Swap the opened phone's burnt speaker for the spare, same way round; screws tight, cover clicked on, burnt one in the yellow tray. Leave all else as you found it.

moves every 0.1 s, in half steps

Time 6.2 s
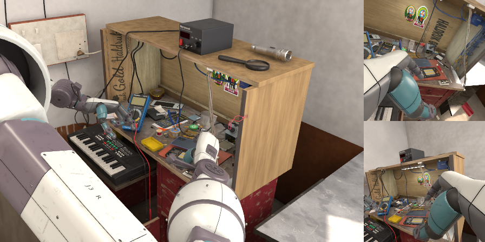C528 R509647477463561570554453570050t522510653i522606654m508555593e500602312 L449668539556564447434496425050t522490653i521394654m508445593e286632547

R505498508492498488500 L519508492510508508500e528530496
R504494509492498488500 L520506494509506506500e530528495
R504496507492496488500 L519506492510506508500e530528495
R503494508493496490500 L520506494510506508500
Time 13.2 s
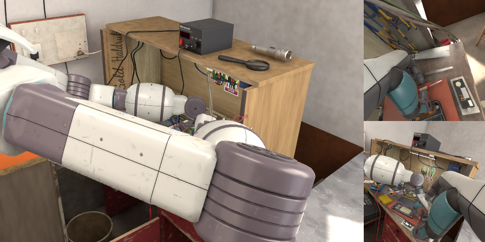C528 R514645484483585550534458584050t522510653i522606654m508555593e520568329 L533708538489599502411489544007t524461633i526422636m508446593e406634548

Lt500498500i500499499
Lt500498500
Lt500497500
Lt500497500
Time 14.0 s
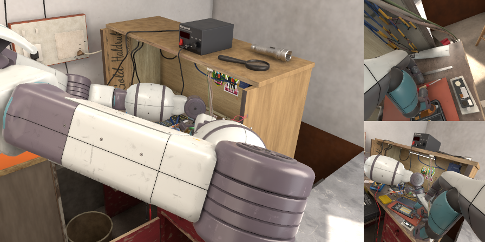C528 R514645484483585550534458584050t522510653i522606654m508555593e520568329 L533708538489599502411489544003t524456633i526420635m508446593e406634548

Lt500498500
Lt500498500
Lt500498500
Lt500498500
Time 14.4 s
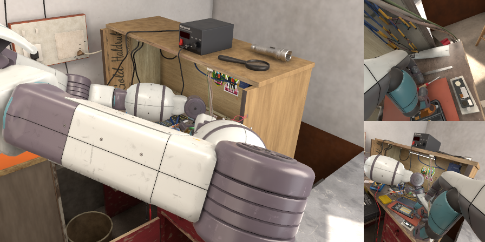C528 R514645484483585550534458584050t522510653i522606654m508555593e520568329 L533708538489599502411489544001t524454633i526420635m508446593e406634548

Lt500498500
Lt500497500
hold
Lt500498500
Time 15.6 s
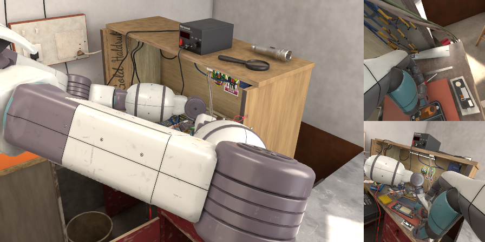C528 R514645484483585550534458584050t522510653i522606654m508555593e520568329 L533708538489599502411489544000t525448631i527422635m508446587e406634548

L498502501m500500496
Lm500500496
Li500505498m500500496
L498504501m500500496
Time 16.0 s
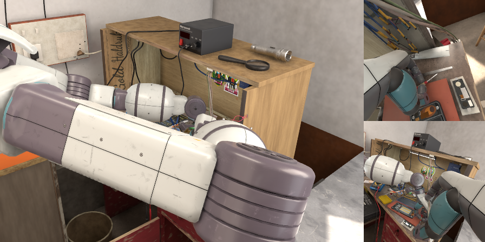C528 R514645484483585550534458584050t522510653i522606654m508555593e520568329 L533708537489599502411489544000t525448631i526423635m508446581e406634548

Lm500499497
hold
hold
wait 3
L498500501
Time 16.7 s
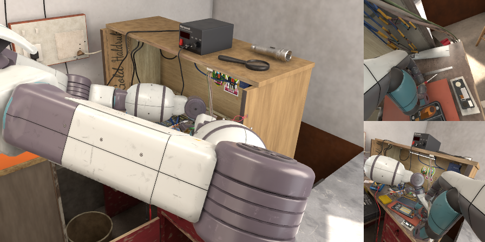C528 R514645484483585550534458584050t522510653i522606654m508555593e520568329 L533708537489599502411489544000t525448631i526423635m508445579e406634548

hold
L497498502
L497496502
Lt500498500
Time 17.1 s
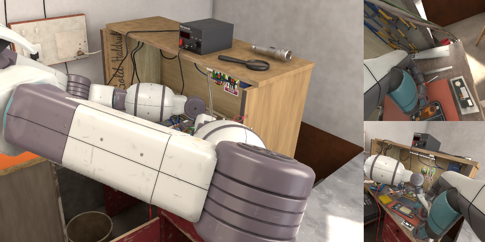C528 R514645484483585550534458584050t522510653i522606654m508555593e520568330 L532707538489599502411489543000t525448631i527425634m508445579e406634548

L501496502
L500496500
L500494500t501497499
L500490500
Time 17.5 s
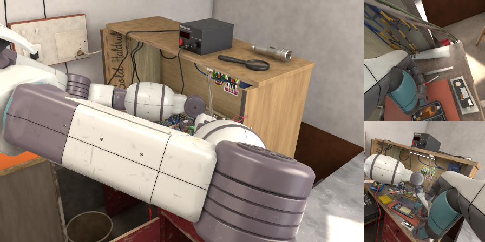C528 R514645484483585550534458584050t522510653i522606654m508555593e520568329 L532707538489599502411489544000t525448632i527425634m508445579e405634548

L500486500i500502500
L500488500t500499500i500501500
Li500500501m500500502
Lm500500503
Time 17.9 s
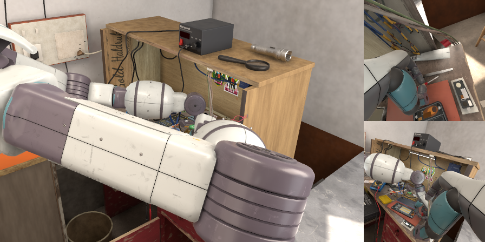C528 R514645484483585550534458584050t522510653i522606654m508555593e520568329 L532705538489599502411489544000t524448632i527425635m508445580e405633549

Li500501500
L500498500m500501502
L500486500
L498470501m500500501
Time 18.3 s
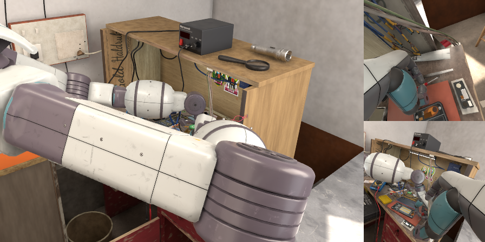C528 R514645484483585550534458584050t522510653i522606654m508555593e520568329 L533703538489599502411489544000t524448632i526425635m508446583e405633549

L492446503503500498500
L484434501510502493500m500500501
L477446498523506485500
L471470495537510476500t501498499i501502499m500500499
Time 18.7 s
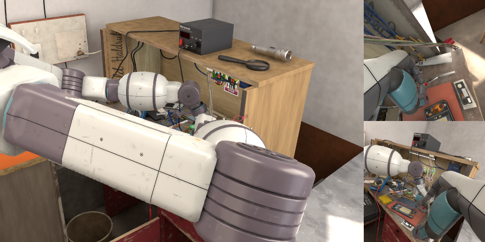C528 R514645484483585550534458584050t522510653i522606654m508555593e520568329 L530692539497599514411491545000t524448632i526425635m508445584e399631555

L464488492543510470500t501497499
R500500507497502499500t500502500i500497500 L462492493544510469500t501496498i500503498m500499497
R499508539488506500500t500506500i500494500e529482555 L461492495544512469500i500504498m500499497
R497516573477510501500t500509500i500491500e552462609 L462494496546512468500t501496498
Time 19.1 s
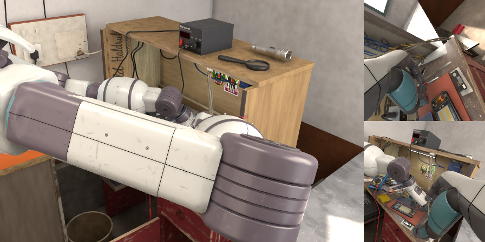C528 R514646488483587546536462585044t522513653i522602654m508555593e523567333 L523689538520588543413496550000t525447632i527425635m508444580e384635559

R497524595471512502500t500511500i500490500e561446649 L463498498545512466500m500500498
R499524598468514502500t499511500i500489500 L461502499543510467500
R498522597467514500500t500510500i501489500 L461500499544510469500e423542484
R499518594468514499500t500509500i500496500e527446666 L463494498546510468500e423542476
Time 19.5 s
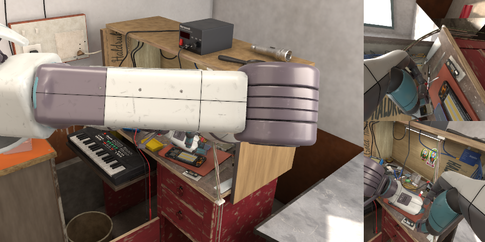C528 R514652507485595528545481587025t521526653i522588654m508554593e533555365 L517687539542564564417500555000t525447632i527425635m508444579e368643558

R497520595468514499500t500502500i500496500e515462659 L463496498548512467500
R497524595469516501500t500502500i500497500e505482654 L461504499546512468500
R499520598469516501500e495484654 L465500501546510468500
R499522598469514501500t501509498i501491498m500500497 L467500505544510469500
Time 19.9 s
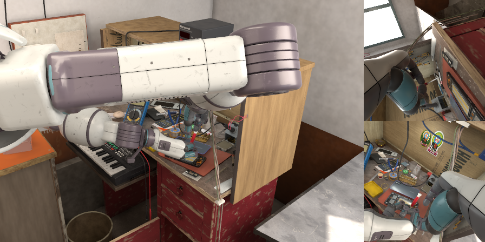C528 R513656526484598509554501584020t521530653i522586654m508554593e535550396 L510684539559531575421500562000t525447632i527425635m508444579e352652550

R497524598469514501500t500502500i500499500m501500500 L477506501530506480500
R498520589471512500500t500505499i500495499m500500499 L489504502
R499510558482508498500t499497501i499504501m500500502
R501506523 L501506502502500499500
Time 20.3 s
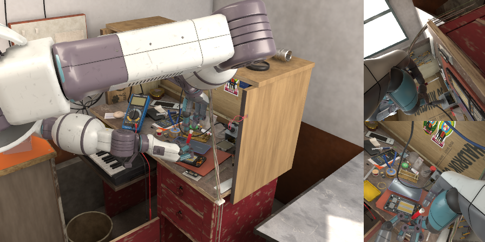C528 R513660541484598493560515579015t521533653i523583654m509554592e530547424 L508685540562520576422499563000t525447632i527425635m508444579e345658544

hold
R501498494
Rt500499500
hold
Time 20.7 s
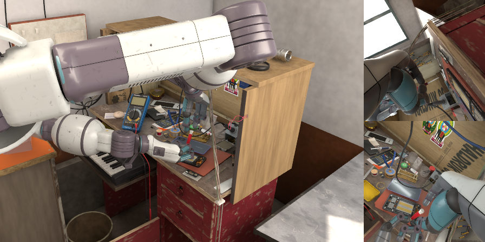C528 R513660540485599494560514579019t521531653i522585655m509554593e529547424 L508684540562519576422499563000t525447632i527425635m508444579e345658544

R499502503 L499502503
R499502503 L499502503
hold
hold
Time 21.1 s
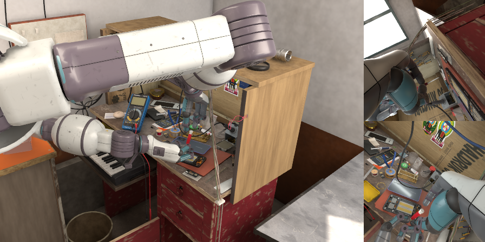C528 R513660541485599494560514579019t521531653i522585655m509554593e529547424 L508685540562519576422499563000t525447632i527425635m508444579e345658544

hold
hold
R508516505498502511500t500504500i500497500
R514532510496502519500t500503500m500500499e501524509
R509544506496502517500t501510498i501490498m500500497e500528512 Lt501495497
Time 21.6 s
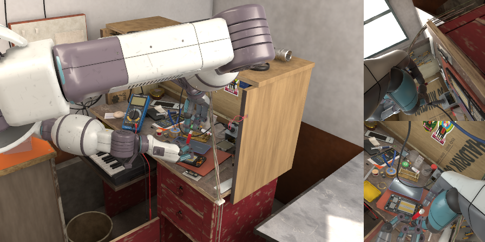C528 R514663541478597493559519578015t521533653i523583655m509554593e529549425 L508685540562519576422499563000t525447632i527425635m508444579e345658544

R498542501t500501500i500498500m499500500e500526507
R490542495t500505499i500496499m499500500e501524504
R486542493t499497501i499503501m500500502e499524506
R488536493e501520504
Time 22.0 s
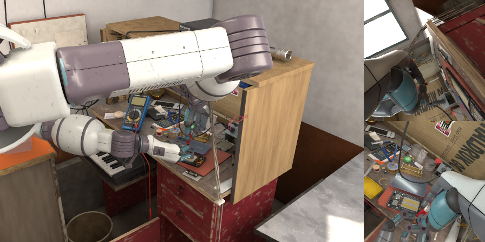C528 R512672541475596492559522578009t521538652i523579654m508554592e529555427 L508685540562519576422499563000t525447632i527425635m508444579e345658544

R496518498t500497501
R499512498i500501500
Rt500497500
hold
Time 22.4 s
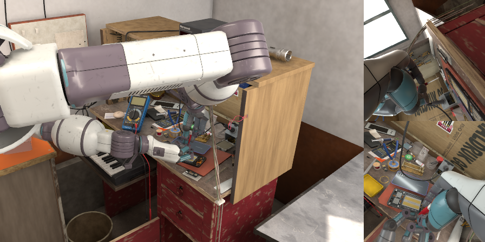C528 R512675541475597492559521578010t522537653i523582655m509554593e529556427 L508685540562519576423499563000t525447632i527425635m508444579e345658544

Rt499496501
Rt499498501i500499500
Rt499502501i500496500
Rt499503500
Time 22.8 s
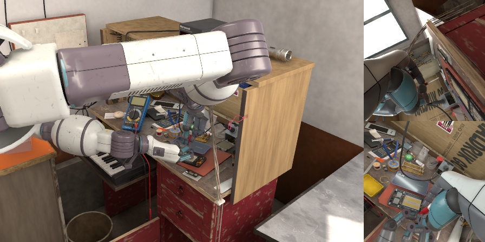C528 R512675540475597492559522578008t522539653i523579655m508554593e529556427 L508685540562519576422499563000t525447632i527425635m508444579e345658543

Rt499504500i500496500
Rt500503500i501496500
Rt500498500i501496500
Ri501496500
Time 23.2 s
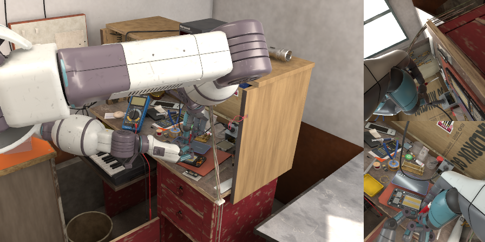C528 R512675540475597492559521578003t522541653i524575655m508554593e529556427 L508685540562519576422499563000t525447632i527425635m508444579e345658544

Ri500496500
Ri500496500
Ri500496500
Ri501495500
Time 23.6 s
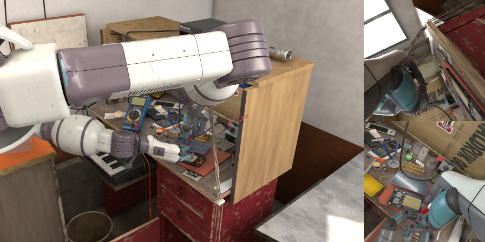C528 R512675540475597492559521578003t522540653i524571655m508554593e529556427 L508685540562519576422499563000t525447632i527425635m508444579e345658544

Rt500502500i501497499m500500499
Rt500508498i501493497m500500496
Rt501514496i502489495
Rt501514496i502488495m500500496
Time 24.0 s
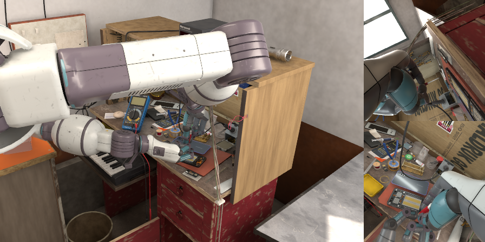C528 R512675540475597492559521578000t522541652i525569654m509554589e529556427 L508685540562519576422499563000t525447632i527425635m508444579e345658544

Ri502488496m500500496
Rm500500496
Rm500500496
Rm500500496
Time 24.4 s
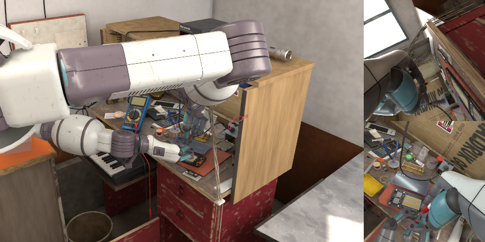C528 R512675540475597492559521578000t522542652i525569655m509555585e529556427 L508685540562519576422499563000t525447632i527425635m508444579e345658544

hold
Rm500500496
hold
hold
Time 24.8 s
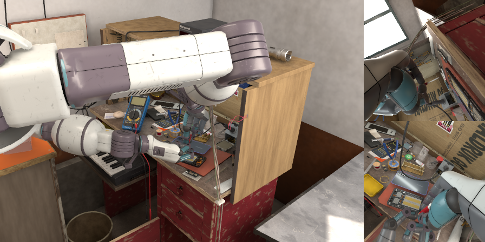C528 R512675540475597492559521578000t522542652i525569655m509555580e529556427 L508685540562519576422499563000t525447632i527425635m508444579e345658544

R500498500m500501498
hold
R502498499
hold
R500498500
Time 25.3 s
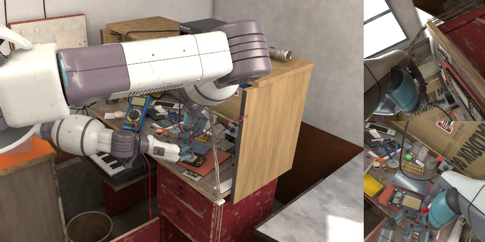C528 R512675540475597492559521578000t522542652i525569655m509556579e530556427 L508685540562519576422499563000t525447632i527425635m508444579e345658544

hold
Lt500498499i500502500
Lt500499500i500500501
Lt500501500i500499500
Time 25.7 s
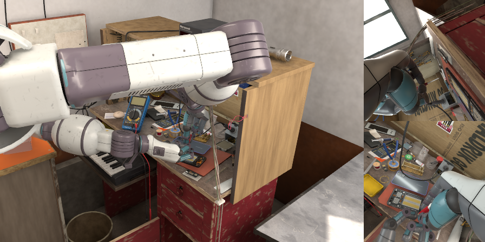C528 R512675540475597492559521578000t522542652i525569655m509556579e530556427 L508685540562519576422499563000t524447632i526425635m508444579e345658544

hold
Lt500502499i500499499
Lt500502500i500498500
Rt503513496 Lt500506500i499495500m500500501
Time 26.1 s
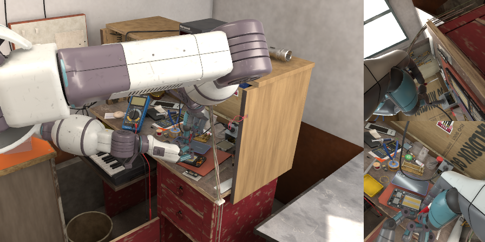C528 R512674540475597492559521578000t522542652i525569655m509556579e530556427 L508685540562519576422499563000t524449632i526423635m508444579e345658544

Lt500513501i499492500m500501506
Lt500515501i499493500m500502509
Lt500511501m500502509
Li500499500m500500507
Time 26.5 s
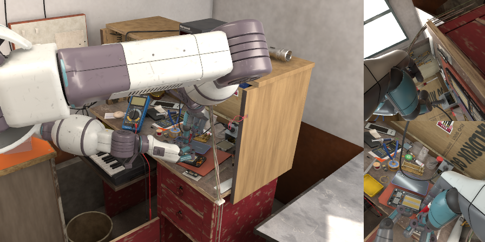C528 R512674540475597492559521578000t523542652i525569655m509556579e530556427 L508685540562519576422499563011t524462633i525415635m508446586e345658544

Li500502500m500499505
Li500503500
Lm500499503
hold
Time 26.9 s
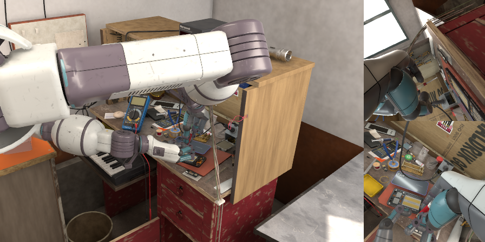C528 R512674540475597492559521578000t523543652i525570655m509556579e530556427 L508685540562519576422499563014t524465633i526417635m508446592e345658544

Rt501511497i502487495 Li500501500
Lm500500502
L494498494
L484494482
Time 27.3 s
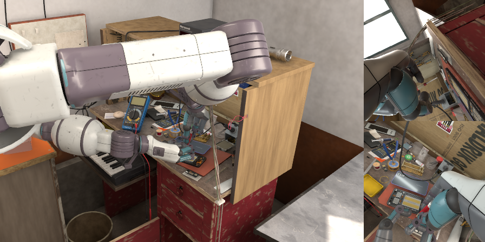C528 R512674540475597492559521578000t523543652i525570655m509556579e530556427 L508685540562519576423499563013t524465633i526418635m508446594e345658543

L475492476498498501500t500498500i501503500m500500499
L473494480496498501500t500494500i501507500
L473494499486492500500t500491500i501509500
L470498524470484498500t500492500i500505500
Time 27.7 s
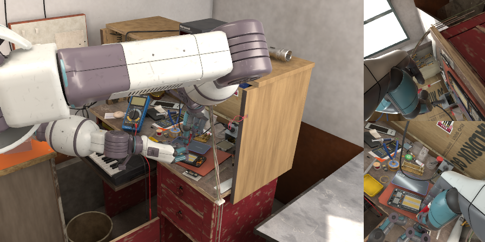C528 R512674540475597492559521578000t523542652i525569655m509556579e530556427 L502683536560523577421502561005t524460633i527424635m508446593e340659543

R504502499503496498500e503508491 L472496545457478497500t500498500e478496503
R511504498508490490500e510526475 L473498553455478496500t500502499i500503499m500500499
R514506496510486486500e512534466 L478498557455478496500t500503500i500501500m500500499
R517506496514484484500 L485502555455478496500t500499500i500502500m500500501
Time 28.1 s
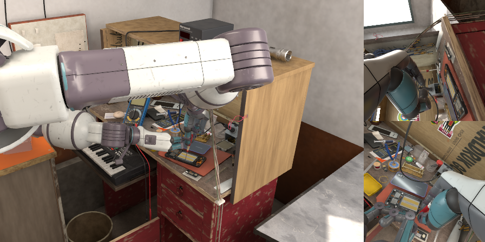C528 R513675540480598494556516581000t523542652i525569655m509556579e531560423 L497684545551542575414518548001t524458633i527427635m508446593e336657544

R517506496514484484500 L497502550455480489500t500497499i500502499m499500500
R516508495512484482500 L506506542456482481500t501492497i502507497m500500497
R517510494512484482500 L511508536459486474500t500498500i500500501m501500500
R518506495514484484500 L517508534460486471500t500498500i500501500m501500500
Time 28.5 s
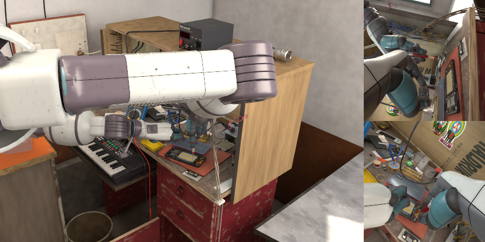C528 R518677539494600502546501589000t523542652i525569655m509556579e532564418 L497686555547562563412542524000t525453631i528432634m509446591e335661539

R514506496511486488500 L521510532460488471500t499502502i499497502m500500502
L523512532460486471500
R503500501 L525510534462486470500
L525512531460486471500
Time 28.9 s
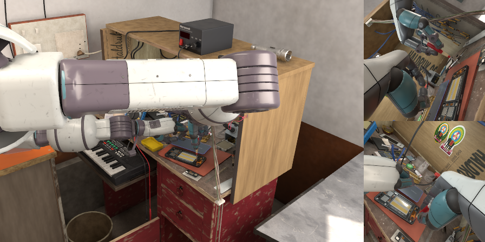C528 R520677539499600507541494591000t523542652i525569655m509556579e533567414 L502688561555568548422562501000t524455633i527429636m509446593e338669526

L525512531460488471500
L525512531460488471500
L525512531462486470500
L525512531460486471500
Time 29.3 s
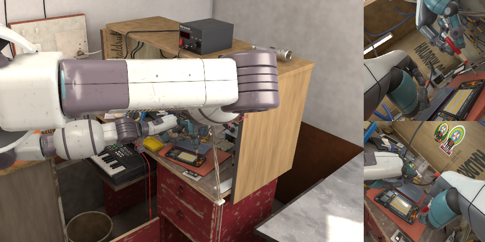C528 R520677539499600507541494591000t523542652i525569655m509556579e533567414 L507690567565568533436573474000t524455633i527429636m509446593e345675514

L518512524469488477500
hold
L501502502
hold
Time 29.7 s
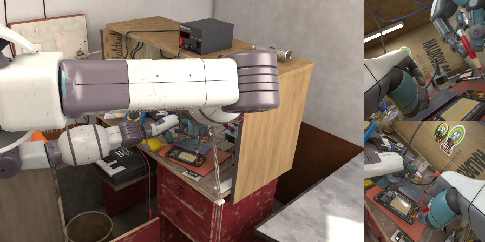C528 R520677539499600507541494591000t523542652i525569655m509556579e533567414 L510692570570566527445574461000t524455633i527429636m509446593e351678507

L502500499500500500500
hold
hold
R499502503500532500500e498520508
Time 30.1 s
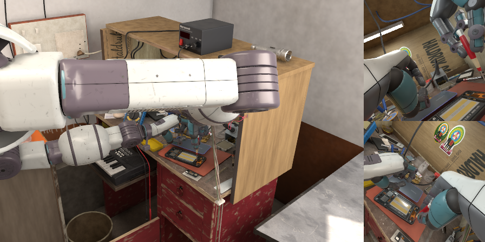C528 R520677539499600507541494591000t523542652i525569655m509556579e533567414 L510692570570566527445574461000t524455633i527429636m509446593e351678507

R499502503500562500500
R498506504498578501500e488546536
R499504506500580500500t500512497
R498504508499580498500e478534565
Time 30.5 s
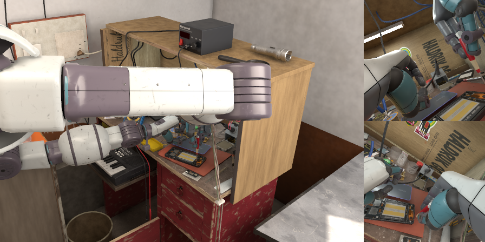C528 R520678540500600507579496562000t523542652i525569654m509556579e531575420 L510691570570566527445574461000t524455633i527429636m509446593e351678507

R498508504497580499500
R499504506497578499500e469530577
R499504506497580499500
R500504507496580498500e460534578
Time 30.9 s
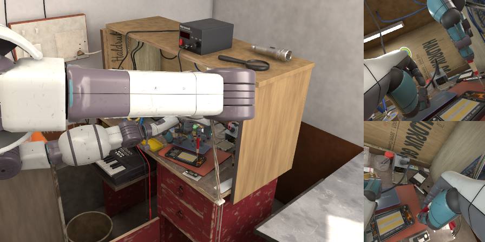C528 R521679541502600506599497511000t522542653i525569654m509556579e526582433 L510692570570566527445574461000t524455633i527429636m509446593e351678507

R498508504496574498500
R499504503496548498500
hold
R502498499499504498500
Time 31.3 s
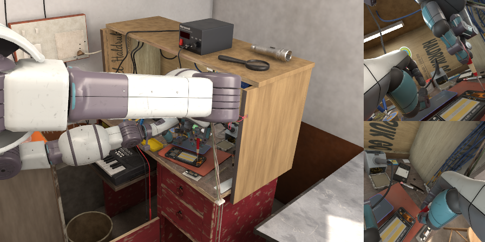C528 R521680541504600503597497476000t522542653i525569654m509556578e521587442 L510692570570566527445574461000t524455633i527429636m509446593e351678507

R499500498
hold
hold
hold
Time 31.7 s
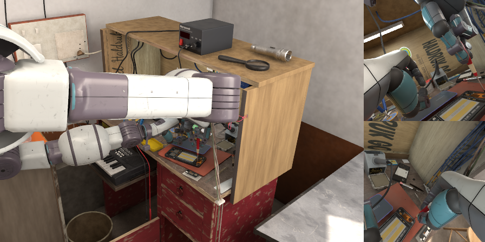C528 R521680541504600503597497476000t522542653i525569654m509556578e521588442 L510692570570566527445574461000t524455633i527429636m509446593e351678507

R500502493501500504500
R501504487502500506500
R502504489
R501502497501500502500
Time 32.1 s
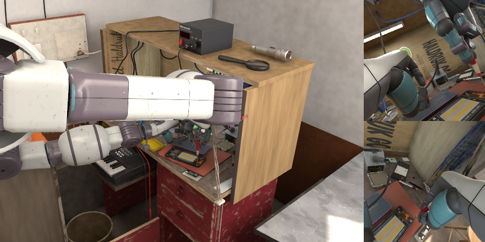C528 R521680539502600504597499476000t522542653i525569654m509556578e522588440 L510692570570566527445574461000t524455633i527429636m509446593e351678507

hold
hold
R498504501
R498508501
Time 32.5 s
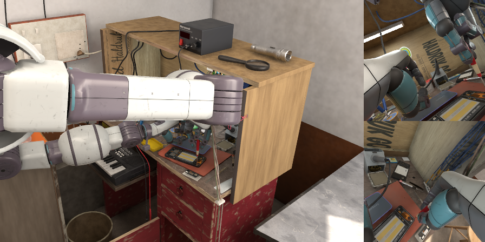C528 R521681540501600504597500476000t522542653i525569654m509556578e522588440 L510692570570566527445574461000t524455633i527429636m509446593e351678507

R500508500
R500506500e499496503
R500506500
R500506500
